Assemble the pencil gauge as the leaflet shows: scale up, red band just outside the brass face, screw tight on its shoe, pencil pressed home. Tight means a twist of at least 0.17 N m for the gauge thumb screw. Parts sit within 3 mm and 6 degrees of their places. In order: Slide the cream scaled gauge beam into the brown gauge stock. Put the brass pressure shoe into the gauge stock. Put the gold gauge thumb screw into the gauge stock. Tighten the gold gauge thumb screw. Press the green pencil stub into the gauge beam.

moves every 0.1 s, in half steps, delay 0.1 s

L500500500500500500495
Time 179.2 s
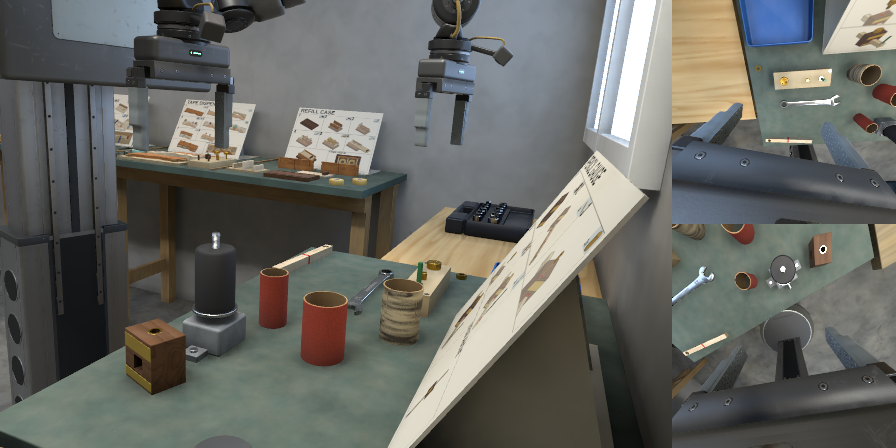C513 R453518420500600500436500423110e426402387 L545515468500600500436500423110e534425525

R500498497500504500500 L494506502499504498500
R499494493500512500494 L485516510497510497481
R500492482500528500500 L470534520495522497500
R501492470500542500492 L453552531491536495478
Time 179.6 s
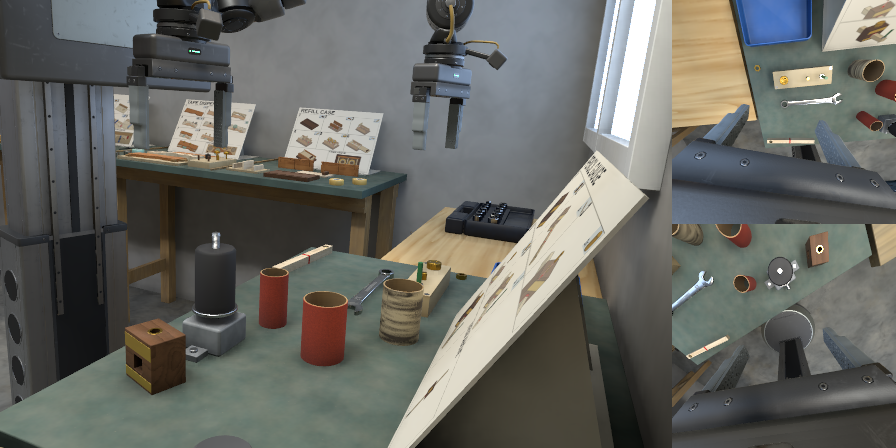C513 R453517419500600500432500427104e426402387 L543518470501600499432500426091e534426526

R502500456500556500500 L437572543485550494500
R504512442500568500491e480532441 L423584551482558494478
R503532429500574500500e481556427 L419590555478562495500
R504552421500574500495e482578419 L417592557476564496490
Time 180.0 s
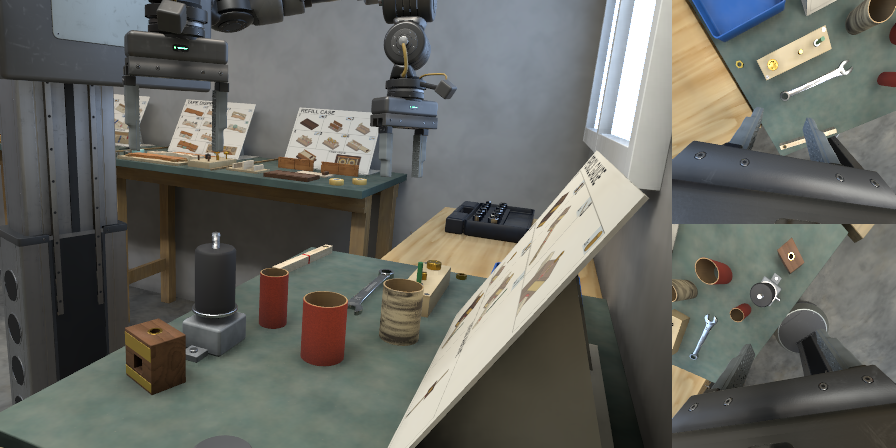C513 R454518409500600500407500462087e422404379 L529533479503599487410497456055e536435539

R503570417500574500500e481592422 L416592562473566496500e484600621
R505582415500574500500e480604426 L418588567471566496500e465604636
R504592421499574498500e480610436 L420586570469566497500e450594636
R504600426499574498500e481618446 L422588568467568499500e443574616
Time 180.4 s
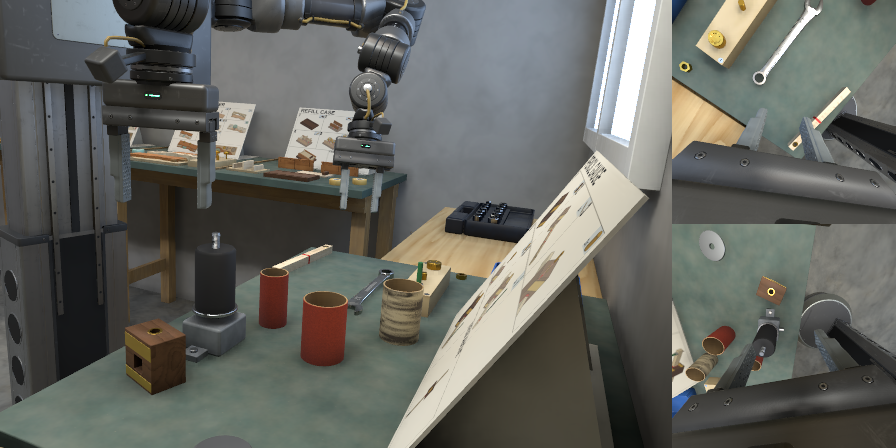C513 R455533392500600501401500515082e418422363 L512551491495595469400495502047e533453562

R503602438499568498500e486608462 L431584555472562500500e451562585
R503600448500562500500e488604473 L444576539477552501500
R503590461500548500500e487598482 L459564519484536503500
R502576475499534498500 L473550505491520502500
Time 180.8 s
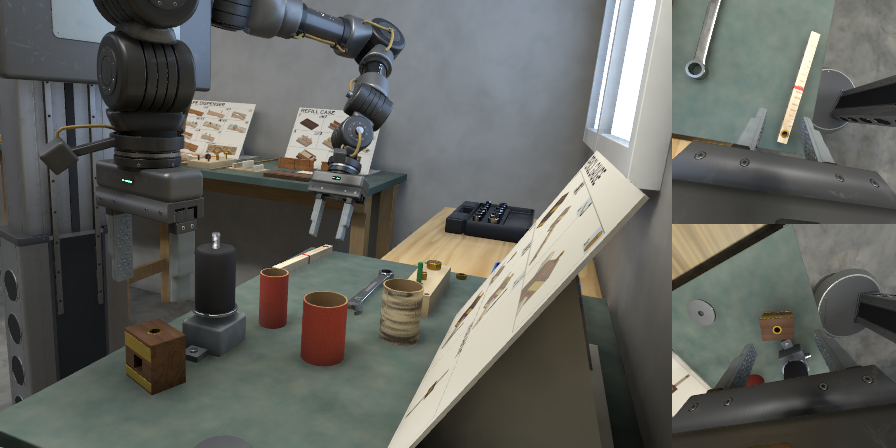C513 R455554380499600501419499559082e414445354 L499568502480588457409499542047e525467579

R501558489499520498500 L485532497496510501500
R503538497 L493516495
R498528501 L497510497
R500518500 L499504498
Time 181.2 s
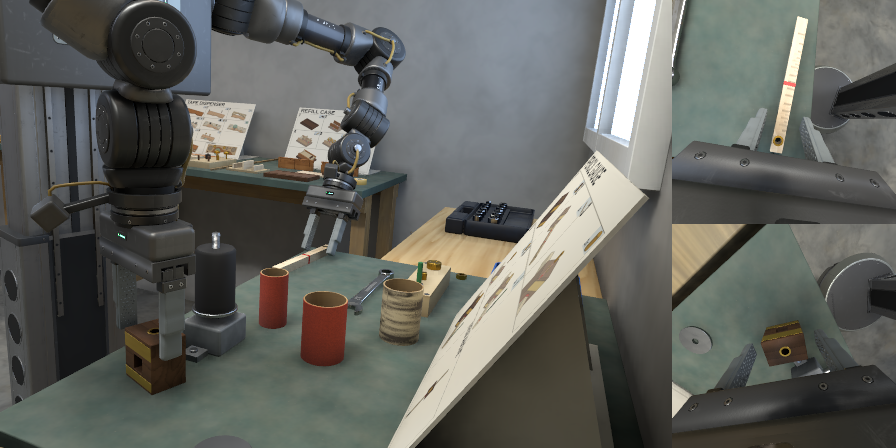C513 R455565378500600501427499568082e413457353 L496574501476587456412500548047e525472578

R502510499
L499500498
hold
hold
R498500501500500500460 L500500500500500500460
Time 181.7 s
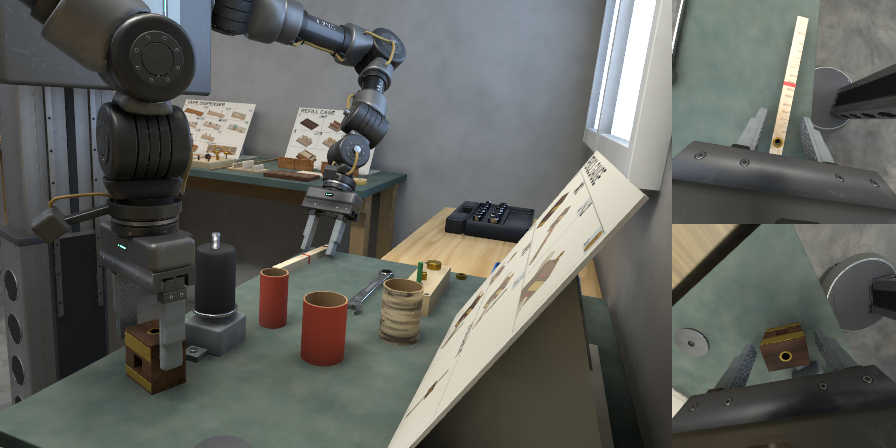C513 R455567377500600500427500568082e414459353 L496574501476587456412500548047e525473577

R498500501500500500460 L500500500500500500460
R500500500500500500460 L500500500500500500460
R500500500500500500460 L500500500500500500466
R500500500500500500460
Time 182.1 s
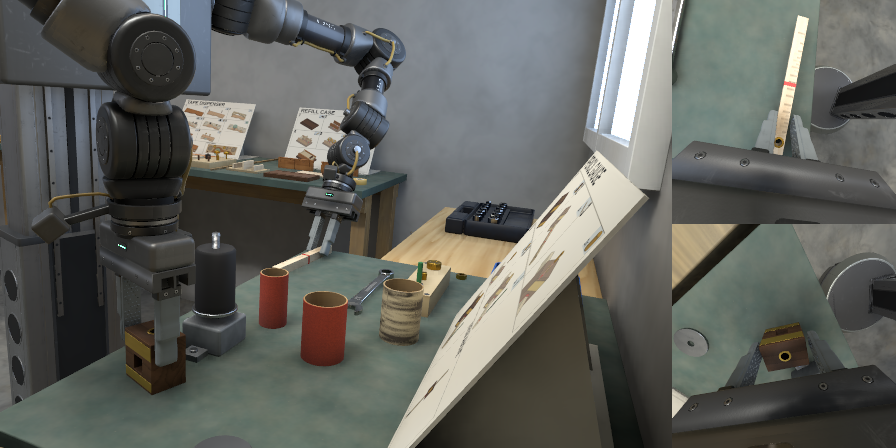C513 R455567378500600500427500568057e414460353 L496574501476587456412500548016e525473577

R500500500500500500490
R500500500500500500490
R498496501500502500490 L500496497
R497490503500506500500 L502490493500502500500
R491478502500516500500 L509482479500508500500
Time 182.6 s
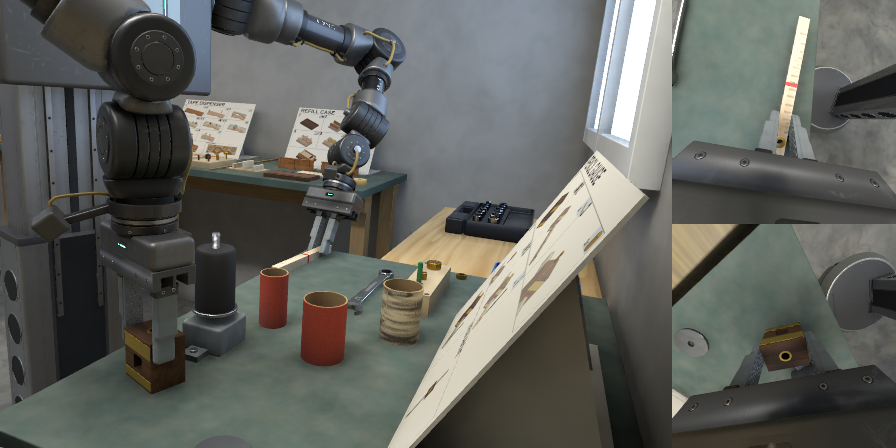C513 R455567378500600500427500569055e414459353 L496574501476587456412500548015e525473577

R484468506500528500500 L516474463498516501500
R475460511500544500500 L525470437500526503500
R469454516500558500500 L531468416500534503500
R464454520498568501500 L537472401500540503500
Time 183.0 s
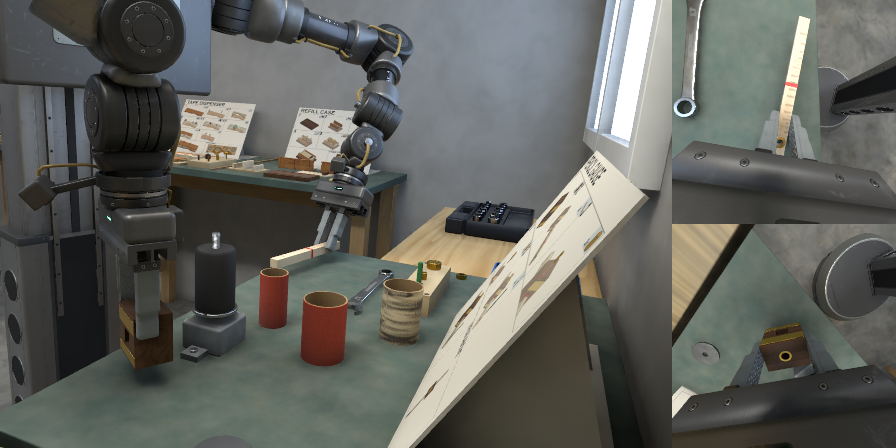C513 R451560380500600500446500584055e410456351 L500569491469586460420499560015e529471571

R465458524498574501500 L540478396500544503500e541480369
R468462530500576500500 L541486393500546500500
R470468533500576500500e496482498 L542492397500548497500
R474472537500576500500 L535500405499548496500
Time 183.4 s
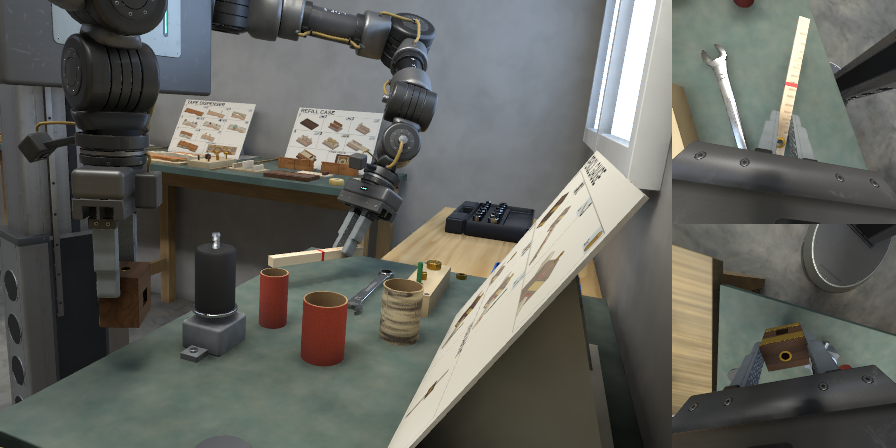C513 R444551385501600499496501600055e406453348 L508565470457585471443499582015e537468544

R478474542498576501500 L526506418499544496500
R482478547500576500500 L512510440500532497500
R489482549499576498500 L499510464500520497500
R492486553499578498500 L493508482500512497500
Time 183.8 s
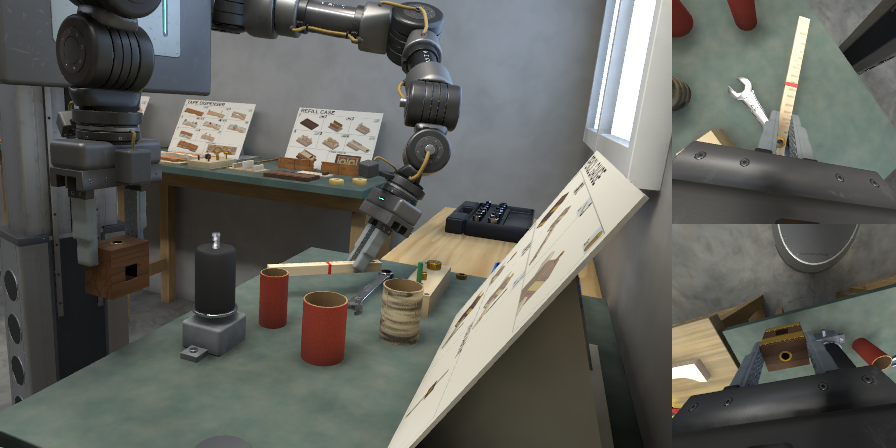C513 R440547393500600499548501588055e409450350 L513566455452586484467499595015e537467518

R498490557499576498500e547494534 L492506494
R505494559500576500500e553490542 L494502500
R510496559500576500500e560476549
R516498562502576499500e558482551
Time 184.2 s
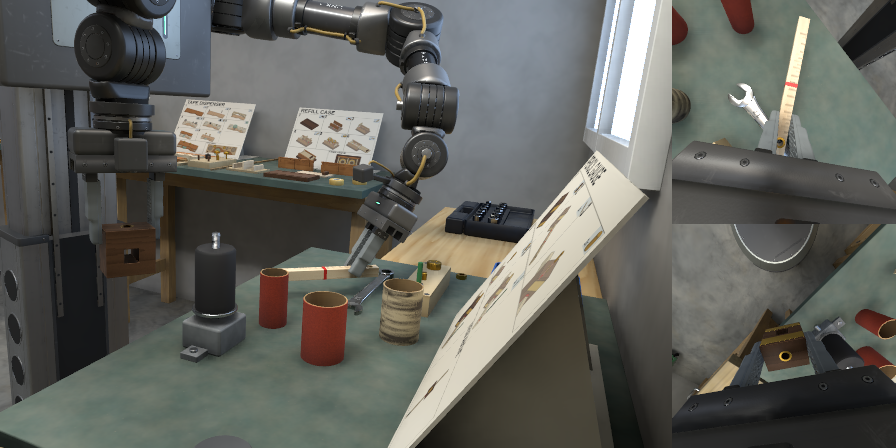C513 R440545405500600498587501550055e417449356 L511567453453587486471500596015e536468513

R519504563502576499500e553498547
R521508563502576499500
R527512561502576499500
R532516560502576499500
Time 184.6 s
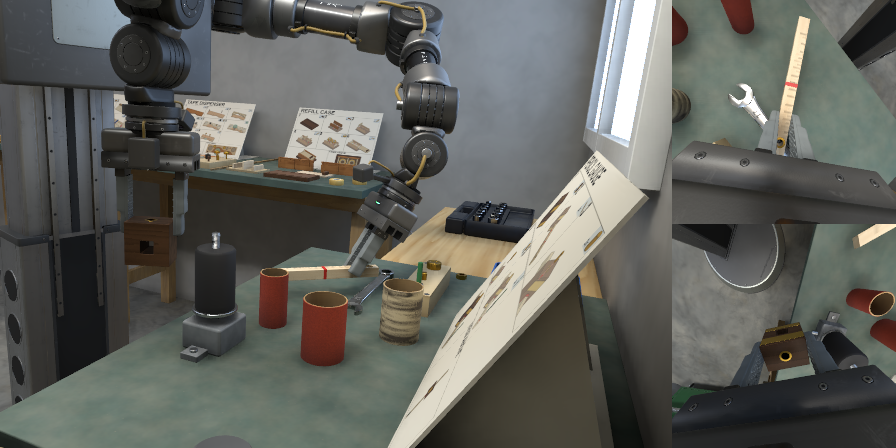C513 R444546418500600498600500498055e429448366 L511567453453587486471500596015e536467513

R536520559502576499500
R538524554502576499500
R537530550502576499500
R537538544502576499500e528538542
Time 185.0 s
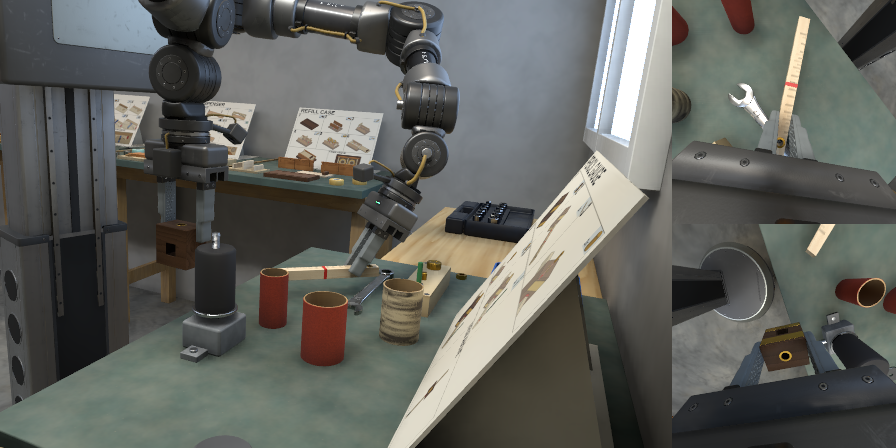C513 R452551429499600499584500446055e437454376 L511567453453587486471500596015e536467513

R538542539502574499500
R539544530502570499500
R536540524500560500500
R533532517500544500500
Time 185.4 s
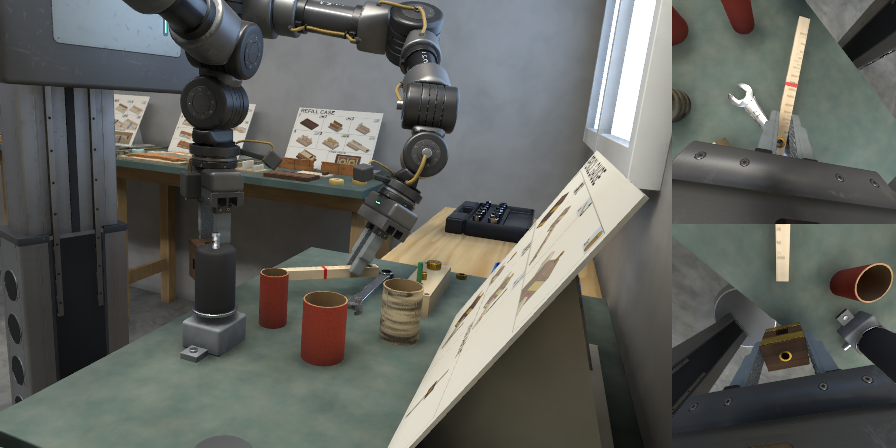C513 R460559437500600500547500412055e442464384 L511567453453587486471500596015e536467513

R527524511500530500500
R519514507500516497500
R512506505
R507500502500500500500
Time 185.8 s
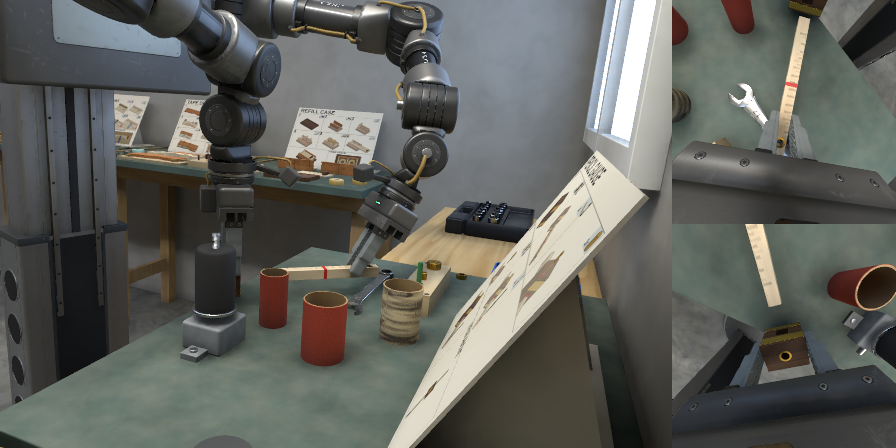C513 R465564439500600500529500404055e444469388 L511567453452587486471500596015e536467513

hold
R500498500500500500500
hold
hold
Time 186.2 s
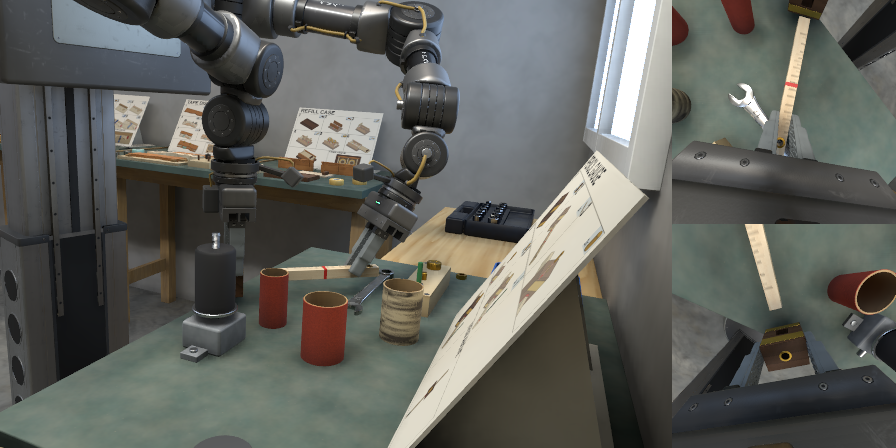C513 R466564439500600500529500404055e444469389 L511567453452587486471500596015e536467513

R501500502 L497500500
R504500502 L493500498
R508500504 L490500498498500501500
R511500504 L489498499
R511500504 L489500499
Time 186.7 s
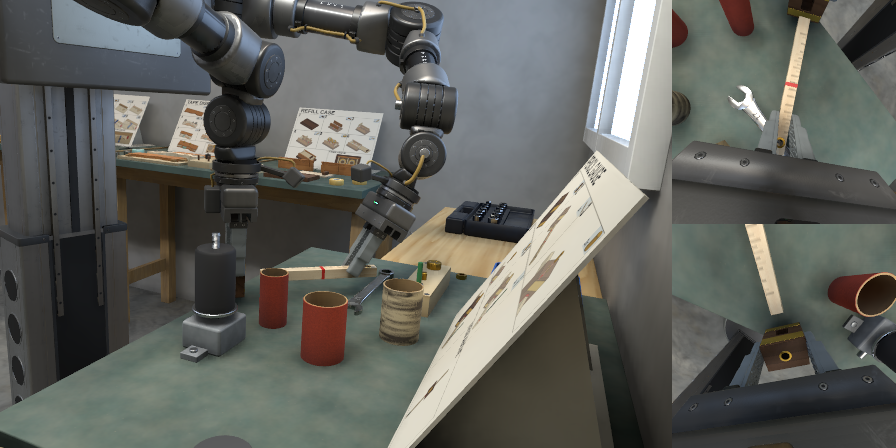C513 R467564440500600500530500404055e444469390 L510567453452587485471500596015e536467513

R508498504 L490500498500498500500
R508498504 L489500496
R510498502 L489498496
R510500502 L489498496
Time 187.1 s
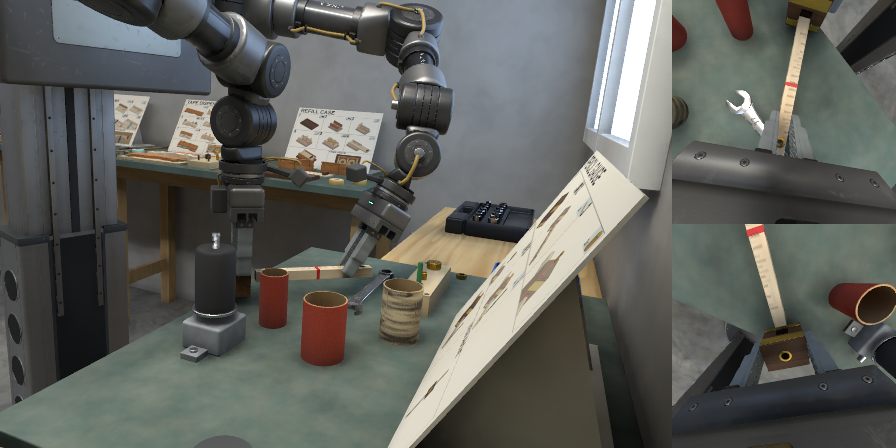C513 R469564440500600500530500404055e445469391 L508567453452587485470500595015e536468514

R510500502 L490498498
R511500504 L490500498
R511498504 L489500496
R509498505 L489498496
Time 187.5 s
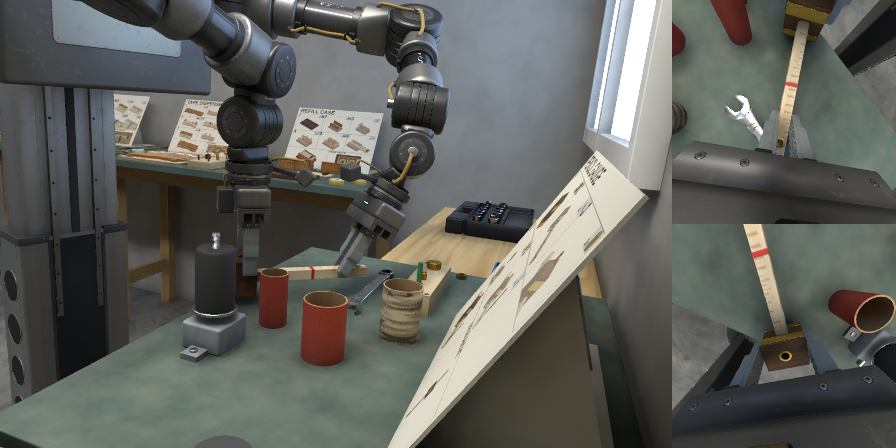C513 R471564441500600500529500404055e446469392 L506567452452587485470500595015e536468513

R508500504 L489498496
R510500502 L490498498
R510500502 L490500498
R510500502 L492500496
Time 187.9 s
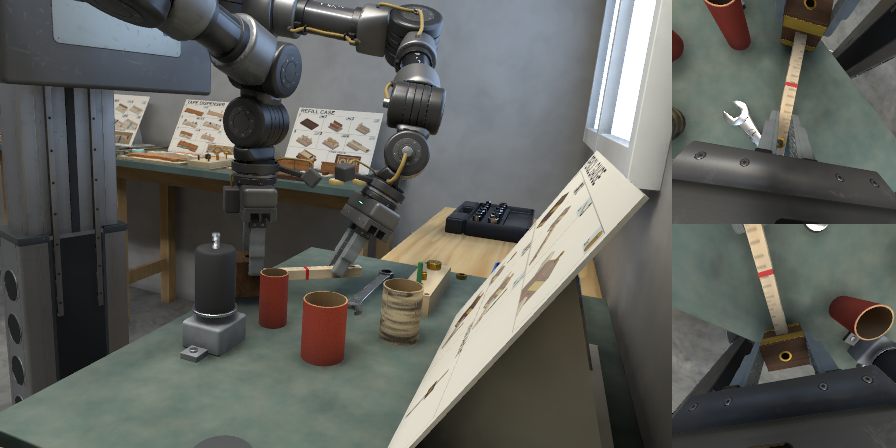C513 R473564442500600500530500404055e446469394 L504567451453587485470500595015e536469513

R511502504 L489502496
R509502505 L489502496
R508504504 L489504496
R508504504 L490504498
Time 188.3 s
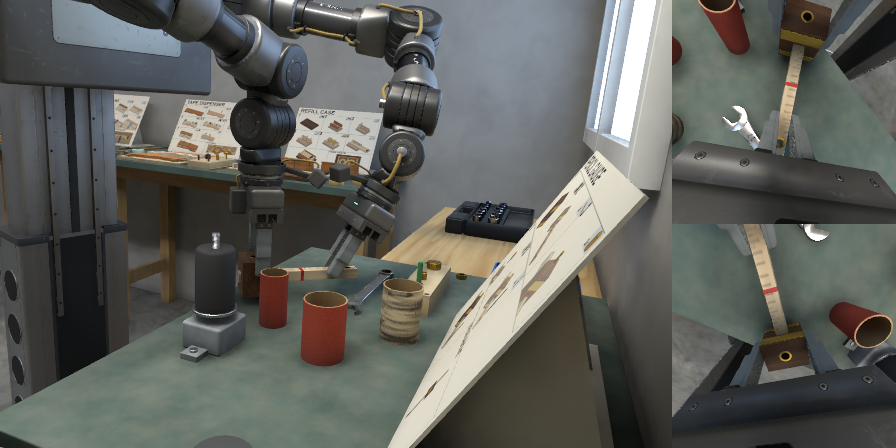C513 R475564442500600500529500404055e447469396 L502567451452587485470500595015e536469512

R510504502 L490504498
R510504502 L490504498
R510504502 L489504496
R508504504 L489504496
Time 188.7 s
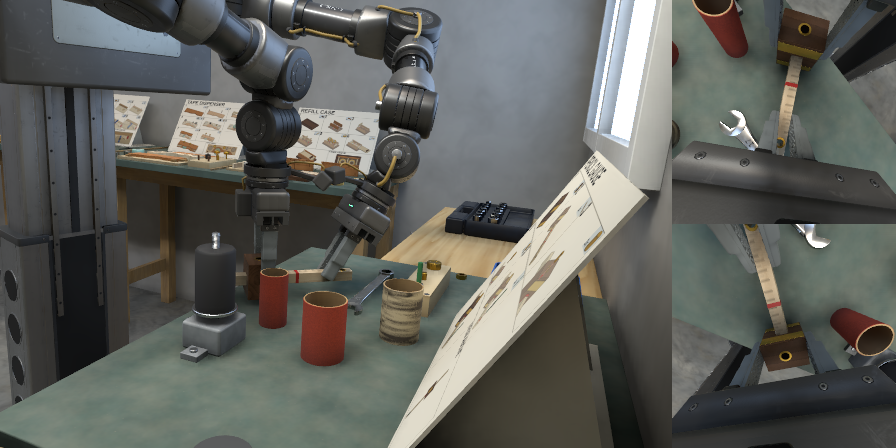C513 R477565443500600500529500404055e448470397 L500569450452587485470500595015e535470511

R510504502 L489502496
R511504504 L489504496
R511504504 L489504496
R508504504 L490504498
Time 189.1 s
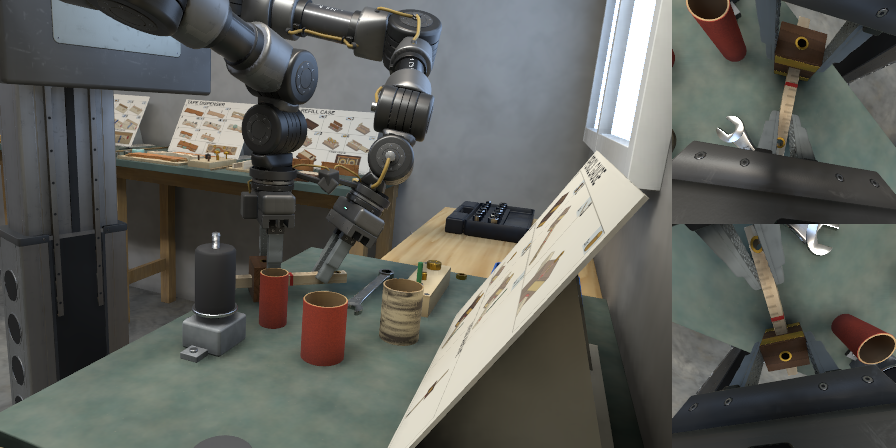C513 R480566444500600500529500404055e448471399 L498569449452587485470500595015e535471511

R510504502 L490502498
R507502502 L492502496e499496493
Re504494505
R501500502
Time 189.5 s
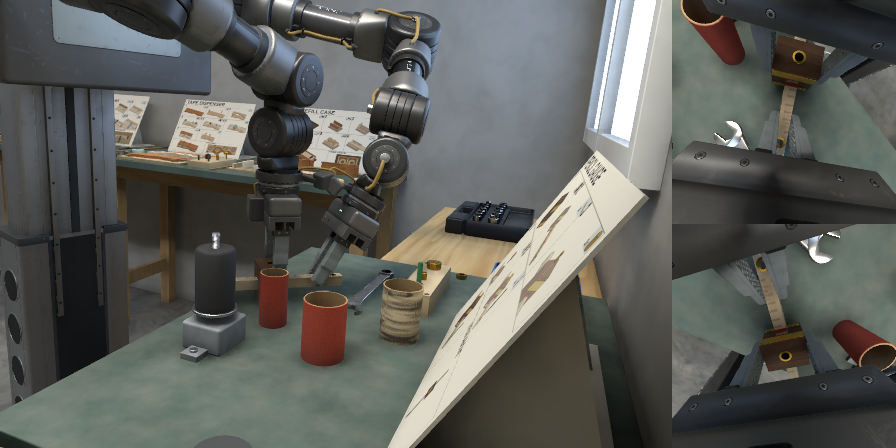C513 R481567444500600500529500404055e449471401 L496570449452587485470500595015e535472510

hold
R500500500500500500513 L501498502500500500515
L500500500
hold
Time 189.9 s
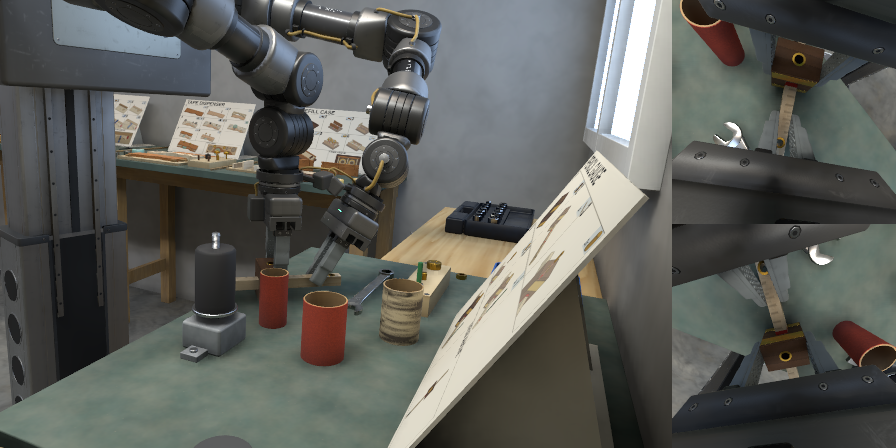C513 R482567444500600500529500404056e449470401 L496570449452587485470500595015e535472509

hold
hold
R497502500500500497500 L500496500
R492502499501500492500 L503488500
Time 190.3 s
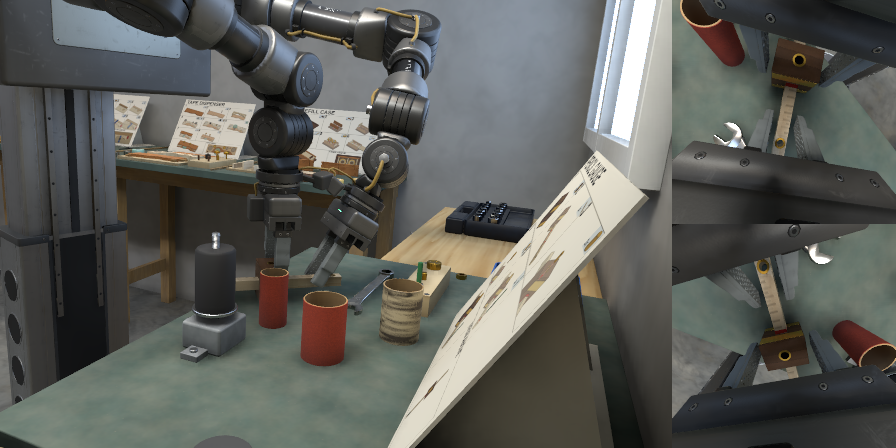C513 R482567444500600500529500404068e449470401 L496570449452587485470500595030e535472509

R482502494506500482500 L512476498502492496500
R474502491510500471500 L525464495505482491500
R467502489512500464500 L547452497510468484500
R464500488512500461497 L570446499513456478500
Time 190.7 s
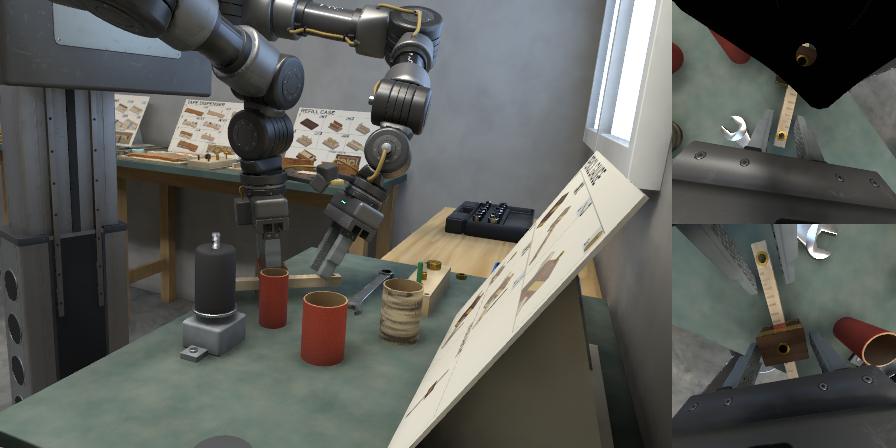C513 R479568443512599503529500404068e445472392 L499566449456588483464500593030e536468511

R463500490513500460500 L593450508518448475500
R465502493513500460486 L608464517522444474500
R469504492512500461500e425552427 L615484519525444474500e498464486
R475508492513500463484e411562428 L612508515528446474500e493480464
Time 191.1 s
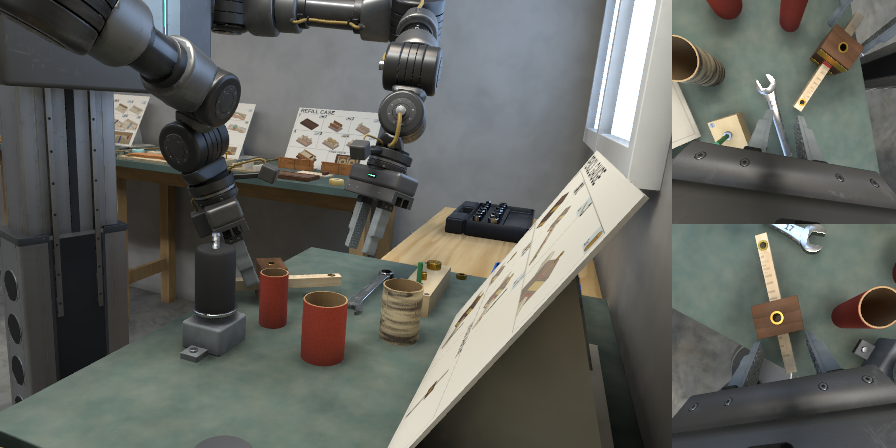C513 R471568441539591512529500404051e434479376 L517556450478596483434498575030e537459515

R479510494512498464500e395576431 L599528509528452477500e489500447
R481512493511500467493 L575540502523462484500
R485508492508500472500 L551542499517474489500
R492504494506500479500 L527536498509486492500
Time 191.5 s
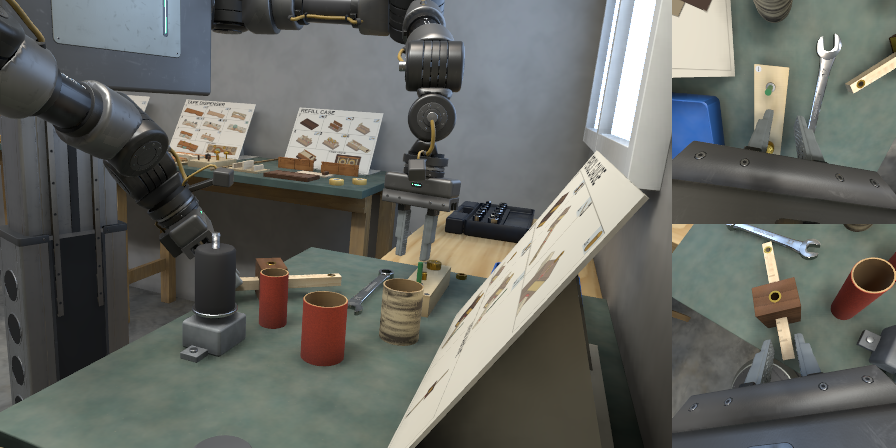C513 R466570440560578519529500404030e414494363 L537560452496600496412499548030e535458507

R499500498504500486500 L510528499505494496500
R500500500 L503518500
R501500502 L500510500
R501500502499500498470
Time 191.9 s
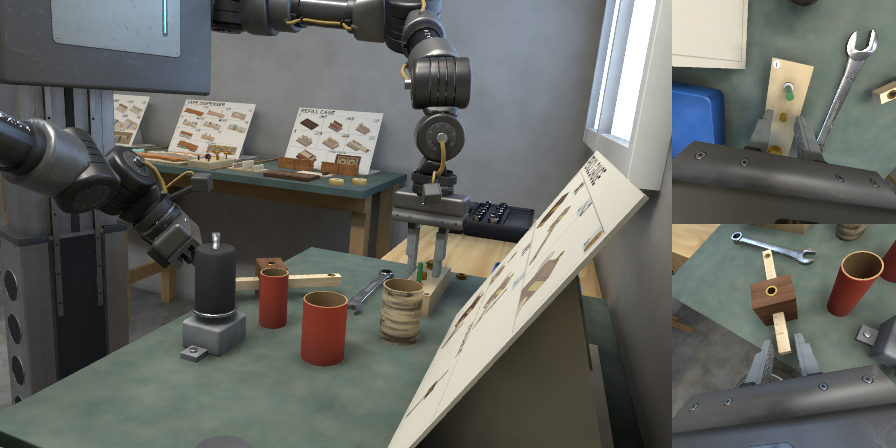C513 R465570439567571520529500404030e404501360 L540566451500600500409499542030e534462502

hold
L500500500
R500500500
hold
